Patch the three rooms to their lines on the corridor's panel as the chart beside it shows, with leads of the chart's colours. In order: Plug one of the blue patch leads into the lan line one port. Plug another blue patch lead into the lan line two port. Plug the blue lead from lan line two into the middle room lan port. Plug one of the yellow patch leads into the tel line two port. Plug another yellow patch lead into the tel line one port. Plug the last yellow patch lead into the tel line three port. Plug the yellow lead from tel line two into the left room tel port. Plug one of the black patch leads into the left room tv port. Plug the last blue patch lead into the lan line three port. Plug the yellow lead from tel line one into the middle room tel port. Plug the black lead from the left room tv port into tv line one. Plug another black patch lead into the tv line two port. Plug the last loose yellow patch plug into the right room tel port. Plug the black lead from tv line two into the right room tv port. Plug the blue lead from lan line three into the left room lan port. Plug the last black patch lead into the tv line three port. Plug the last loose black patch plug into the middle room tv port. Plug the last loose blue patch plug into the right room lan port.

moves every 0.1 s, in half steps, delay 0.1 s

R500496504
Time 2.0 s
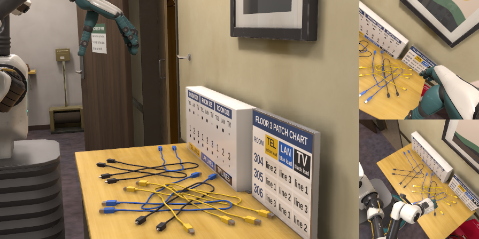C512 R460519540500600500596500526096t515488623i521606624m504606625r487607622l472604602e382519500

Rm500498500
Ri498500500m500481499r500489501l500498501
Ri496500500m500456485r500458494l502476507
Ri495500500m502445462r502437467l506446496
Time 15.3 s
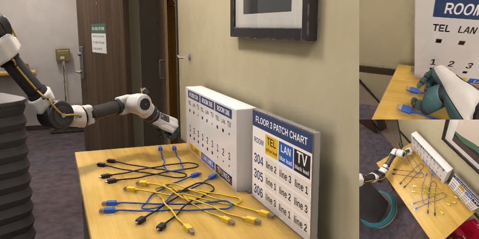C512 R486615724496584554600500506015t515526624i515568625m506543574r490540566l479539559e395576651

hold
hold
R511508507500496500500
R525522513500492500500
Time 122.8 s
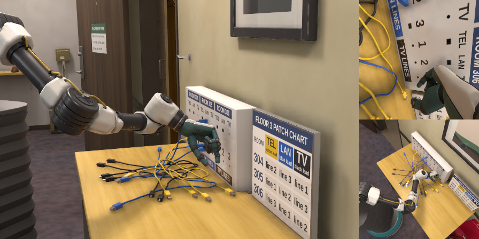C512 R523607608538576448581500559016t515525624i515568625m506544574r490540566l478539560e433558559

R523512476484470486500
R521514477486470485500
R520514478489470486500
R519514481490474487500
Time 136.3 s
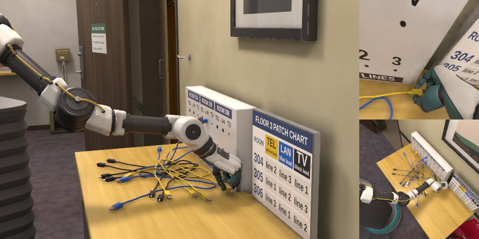C512 R534622596503596527600500490002t515534623i518559624m507544567r490540559l479540554e428560577

R485418498l500500498
R479432497t500511497i501491497m500501498r499501499l500501498
R471452495
R463472497491498501500t500513496i502488496m500501499r499501499
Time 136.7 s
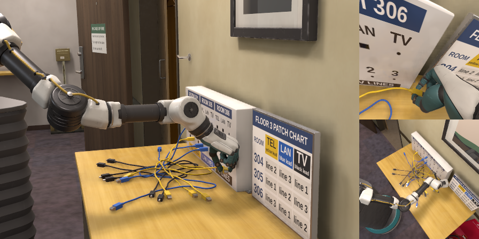C512 R532608595503596527600499490003t518534623i516559624m507544564r490541557l479541551e426556565

R458480497480494503500t501516495i503485495r500501499
R457486499472490503500t500514495i502487495r500502499
R457492499469488503500t500515495i502485494
R457502499466488502500t501518493i503482492
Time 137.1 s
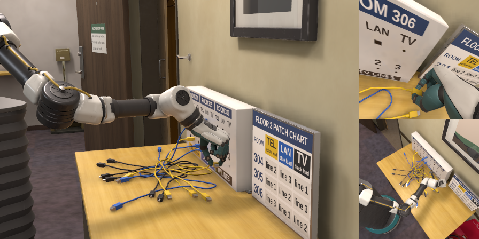C512 R523604594501599513600500495003t518534623i516559624m507545563r490543556l478542551e423553555

R460506499465488500500t501520492i504480491
R461510498465488500500t501523490i504478490
R464512499465488500500t500520492i502481492
R466512498466488498500t499511496i499488495
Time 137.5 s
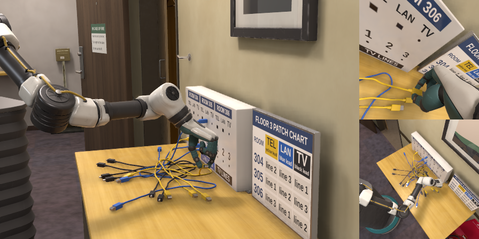C512 R516605592500600491600500502002t518535623i519559624m507545563r490543556l478542551e420556555

R464516499466488498500t499507498i500492497
R465518496466488498500
R465522496465490496500
R466524495465490496500t500511497i502491497
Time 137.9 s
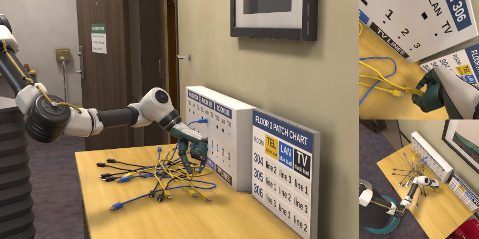C512 R509609590504595468599500511003t517533624i516559624m507545563r490543556l478542551e415563559

R465528493466488495500
R468530489466488495500
R468534487465488493500
R470536486468490494500
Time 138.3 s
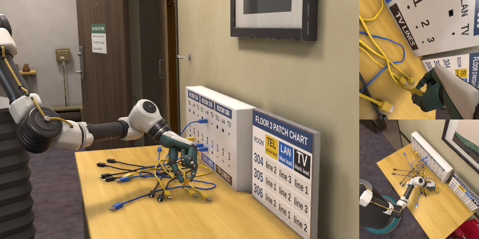C512 R503614588510584447598500519003t517534624i517559624m507545563r490543556l478542551e408571563

R475536482475492494500
R484536477486494497500
R489536474494498499500
R494526478
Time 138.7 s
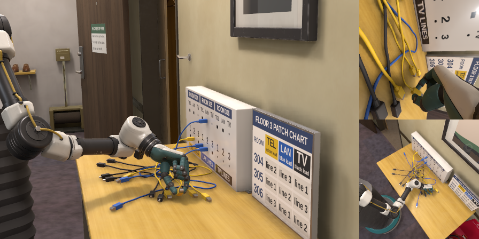C512 R498623583517573433597500525003t517534624i517559624m507545563r490543556l478542551e400576565

R498514485
R502504492
R501502494
R501502494t500512496i501487496
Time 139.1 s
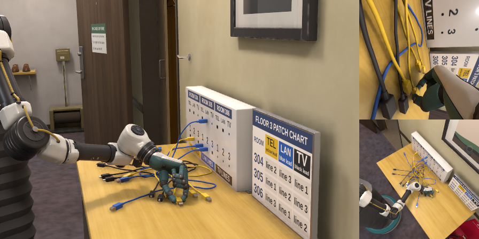C512 R498626580517572433597500525003t516534624i517559624m507545563r490543556l478542551e399576564

R502500492t501515495i502485495
R501492494t502518493i503482493
R499482498t503520492i504480491
R499468503t502518493i503482492
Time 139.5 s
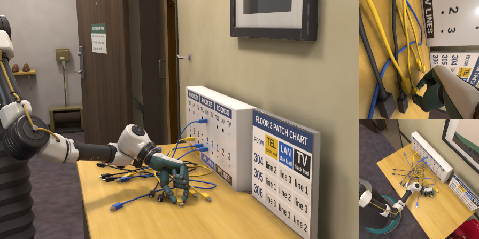C512 R498626579517573433597500524002t516534624i516559624m507545563r490543556l478542551e400575563

R499458506t501509497i500489496
R497456511i499490497
R498462513i500491497
R499476510
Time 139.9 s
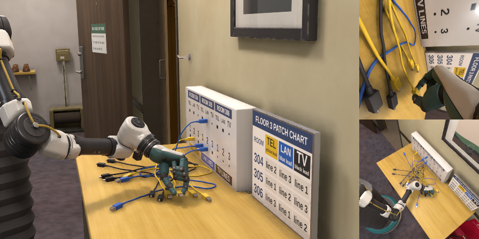C512 R498619579517573433597500524003t516534624i516559624m507545563r490543556l478542551e401573560

R499490506
hold
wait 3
R501498502
R502498503
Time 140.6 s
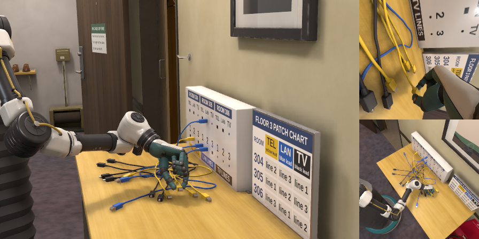C512 R498616580517573433597500524003t516534623i516559625m507545563r490543556l478542551e402573560

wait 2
R498498501
hold
R498490504500498500500
R496474509500494500500
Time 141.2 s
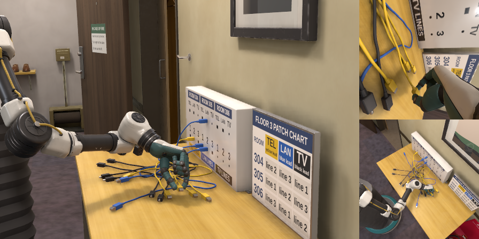C512 R499616581517573433597500524003t516534623i516559625m507545563r490543556l478542551e402573560

R493458523500488500500
R490452537502480499500
R486452558502472499500
R482456574503466501500
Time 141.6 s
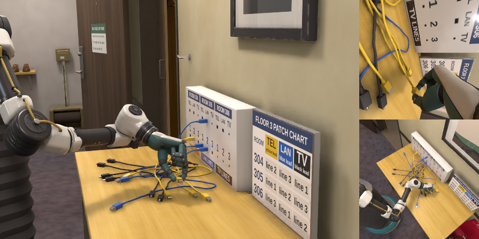C512 R498610585523573435595499532003t516534623i516559625m507545563r490543556l478542551e403570557

R482460589503462501500
R482466596503462501500
R481470603503462501500
R483474605503462501500
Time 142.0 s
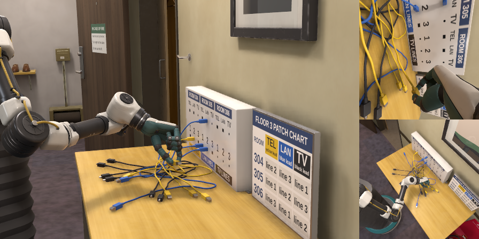C512 R495602602538574444583499555003t516534623i516559625m507545563r490543556l478542551e401573559

R482478608503460501500t502509498
R482482608503460501500i501490497
R483486609503462501500t502513496i502487495
R486486610503462501500t502511496i502489496
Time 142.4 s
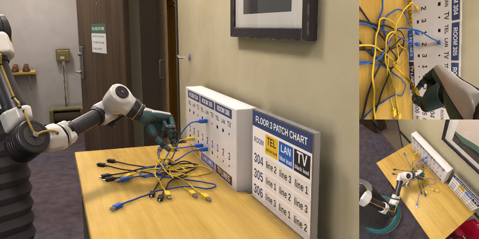C512 R492598624551575458565498576003t516534624i516559625m507545563r490543556l478542551e397581573

R487490612501462502500t501514495i502486495
R487492612501462502500t501511496i501489496
R487494612501462502500t501514496i502487495
R488496611504462502500t502517494i503484493
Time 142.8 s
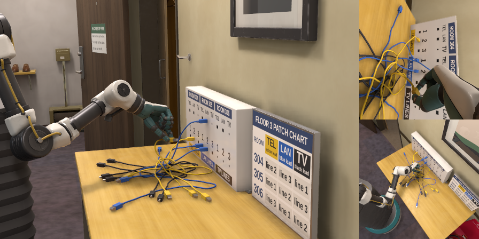C512 R489597647560576473543498590003t516534624i516559624m507545563r490543556l478542551e394586591

R491498611504462502500t502519493i503481492
R493502610501464502500t503522492i504479491
R495504609501464502500t503525490i505477489
R496508611502464503500
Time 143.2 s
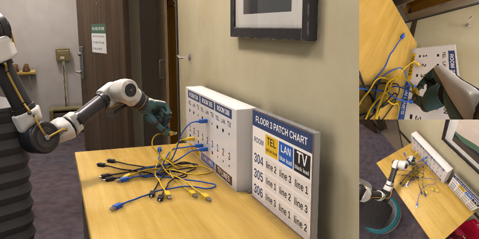C512 R488597671563577491518497598002t516534624i516558624m507545563r490543556l478542551e395585608

R500510610502464503500i505476489
R505514610501464502500
R510520604503464501500
R514528599501466502500
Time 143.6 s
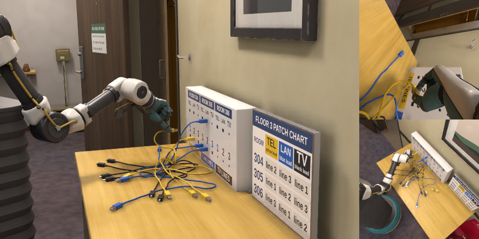C512 R488600694562578507492497600002t516534624i516558624m507545563r490543556l478542551e399580624

R521532588501474502500
R527534570501484502500
R527534547
R526528526
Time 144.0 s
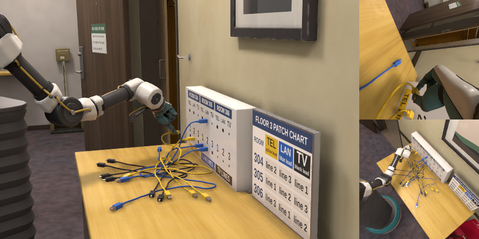C512 R493607713559579519474496597002t516534624i516558624m507545563r490543556l478542551e408569636

R519518512
R508506502
R499500498t502518493i503483493
Rt501510497i502490497
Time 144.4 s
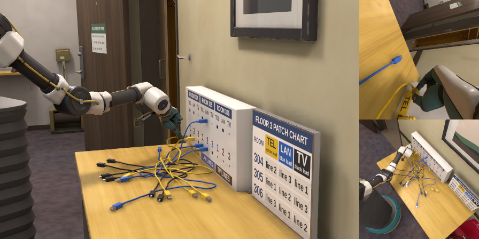C512 R497611717558579519473496596002t516534624i516558624m507545563r490543556l478542551e413563640

hold
hold
hold
hold
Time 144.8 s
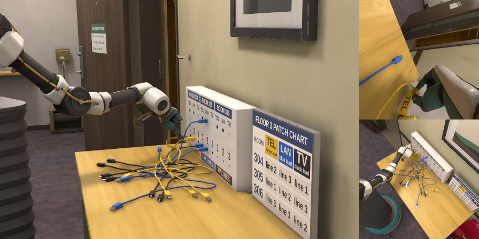C512 R497611717558579519474496596003t516534624i516559625m507545563r490543556l478542551e413563640

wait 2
R505492504
R511492507500502500500
R512492509
R508496505
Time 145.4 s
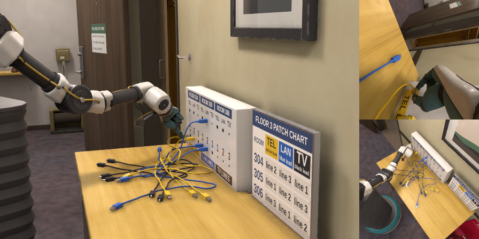C512 R498611717559579519474496596003t516534624i517559625m507545563r490543556l478542551e414561641

R506494501
R504496500
R506496501t502513496i501488496
R508494502499498498500t502516495i502486495
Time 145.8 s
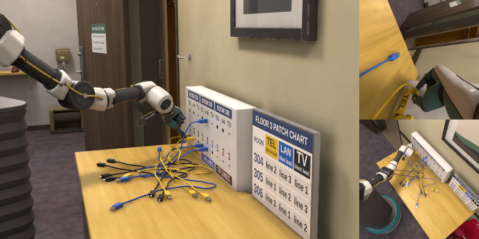C512 R500611718558579519474496597003t516533624i517558625m507545563r490543556l478542551e416559642

R510496501499496498500t501519493i502484493
R513496502t501521492i503481492
R513494502502498499500t501524491i503480491
R513494502t501527489i504478490
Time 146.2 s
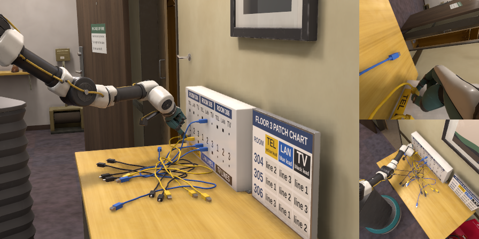C512 R500611718558579520472496596003t518533624i516557624m507545563r490543556l478542551e418556643

hold
R508496502t500528488
R509494504501500497500
hold
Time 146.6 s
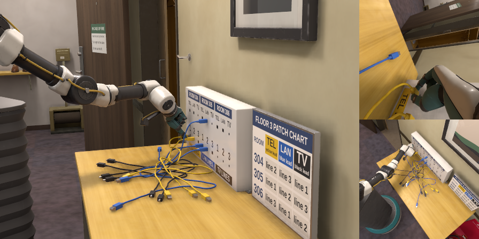C512 R501611718557579521472496596003t518533624i518557624m507545563r490543556l478542551e418555643

hold
hold
hold
R508496502
R504494502
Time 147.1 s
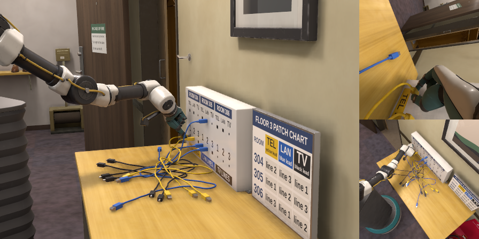C512 R501611718557579521471496596002t518533624i518557624m507545563r490543556l478542551e419555643

R497494499500500500500
R493496500
R489496497
R487494498
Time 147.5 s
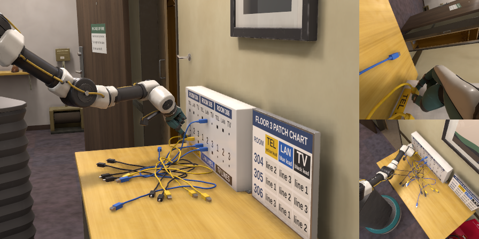C512 R500611718557579521471496596002t516534624i518558624m507545563r490543556l478542551e417557642

R486496497t503523491i502479491
Rt504514496i501487495
Rt504510497i498490496
Rt505510497
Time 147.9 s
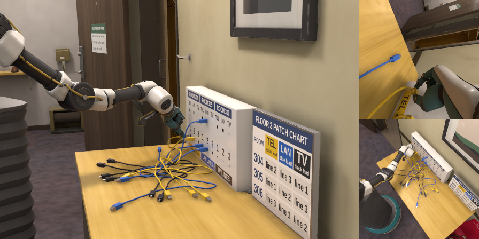C512 R499611718557579521471496596001t514535624i521558625m507545563r490543556l478542551e415560641

hold
Ri501490497
hold
R496496500496500498500
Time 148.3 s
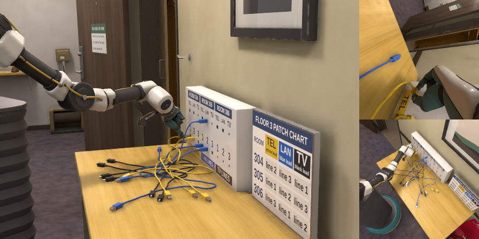C512 R499611718557579521471496596003t517534624i516559625m507545563r490543556l478542551e415560641

R495496503488504496500
R497496507488504496500
R501494506492504498500
R506496501t501511497i502489496
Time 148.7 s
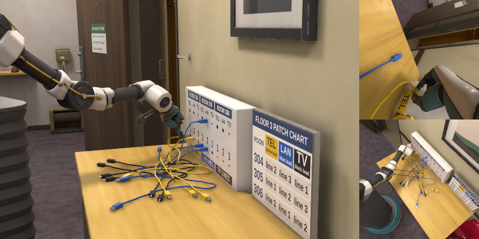C512 R499611718559579515473502596003t517534624i516559625m507545563r490543556l478542551e415559643

R506496501499500498500
R506496501
R506494501
R504494500500498500500
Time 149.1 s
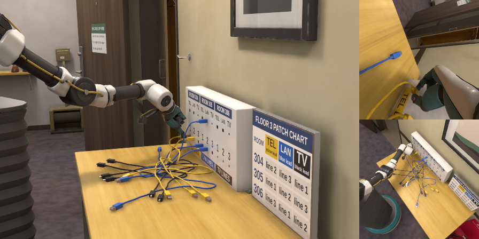C512 R500611718560579514473503596003t517533624i516558625m507545563r490543556l478542551e416556645

R507494500500496500500t500513496i502489496
R507496500t500516495i502486495
R506496499502498499500t500518493i503483493
R506494499502498499500t500521492i503481492
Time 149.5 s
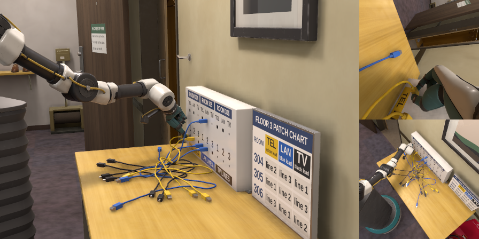C512 R501611719559579515472504596003t518534624i516558625m507545563r490543556l478542551e418553645

Rt500523491i503478490
Rt500525489i503476488
hold
Ri501476488
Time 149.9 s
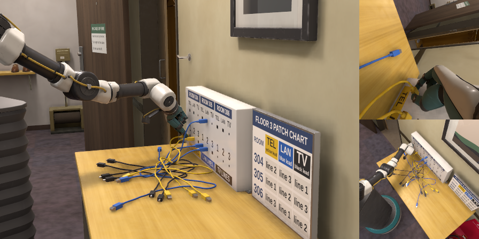C512 R502610718559579516471503596002t519534624i520558625m507545563r490543556l478542551e419552645

R500496500t500519493i502481492
Rt500507498i501493498
Rt500499500i500501500
R497498499502500499500t499498500i499503500
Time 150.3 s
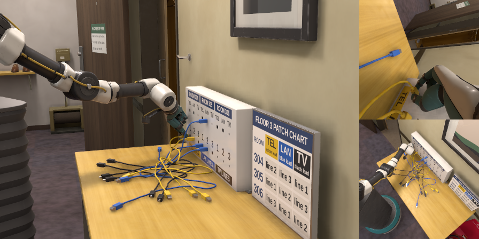C512 R502610719559579516471503596003t519534624i520558625m507545563r490543556l478542551e419552645

R494500499502502499500i500502500
R486502497503504501500
R475502494503504501500
R469502491504502500500i500499500
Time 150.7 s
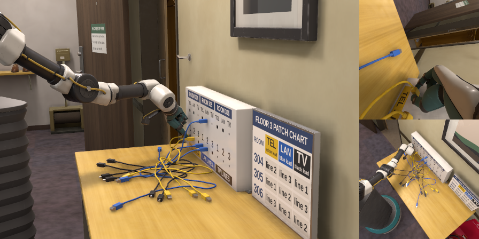C512 R502611718559579516472502596006t518531624i519561625m507545563r490543556l478542551e418555644

R470498493
R481496495
R492496498500502500500t500499500i499501500m500499503r500498502l500499502
Rt498499500i498502500m500499506r500499504l500499503
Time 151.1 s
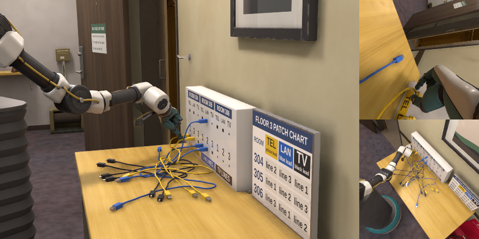C512 R497612717560579517473500596006t518532624i519560625m507545563r490543556l478542551e413562641

Ri498503500r500498507l501498506
Rt498499500i498502500m500500506l500500504
R498496501t499504500i499498500m499500507r500499506l501499506
R503496501t499504500
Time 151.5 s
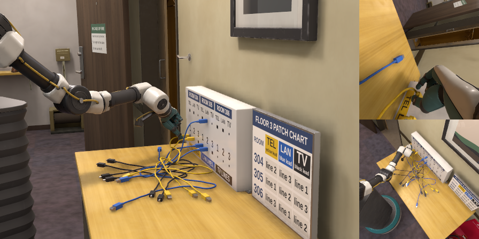C512 R497612717559579516474500596008t516531624i516563625m507544569r490541562l479540556e412562641

hold
R502496499t499499500i500497500
Ri500497500
R501494502i500497500
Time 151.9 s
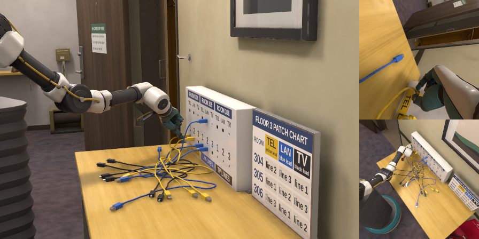C512 R498612717559579516474500596003t516534624i516560625m506544575r490540566l479539560e413562641

R501494502t500505499i500497499m500500499l500500499
R504494502t501515496i502489496m500500497r500500497l500500498
R507494503t501523492i503482492l500500497
R511492503t501527489i504477489m500500497r500500497
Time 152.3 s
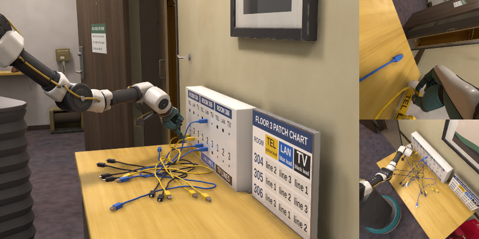C512 R498612717559579516474500596002t517533624i516558625m506544573r490540565l479539559e414561642

R515492502t501529487i505474487m500500497r500500497l501501497
R521492503t501531485i506472485m500500497r500500497
R522492505t501532484i506470483m500500497r500500497l501501498
R522492505501500497500m500500497r500500497l500500498
